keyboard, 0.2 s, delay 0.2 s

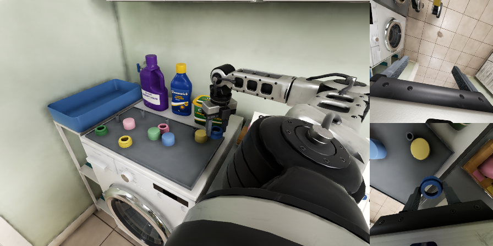R 115 398 532, -1 100 0, 93 1 38, 53. L -365 63 -60, 0 100 0, -45 0 -89, 110. Base. Head -63 34. Camera 514, 0 56 83, 100 0 0

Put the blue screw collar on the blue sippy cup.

R> d47 r11 s5 q7 x13
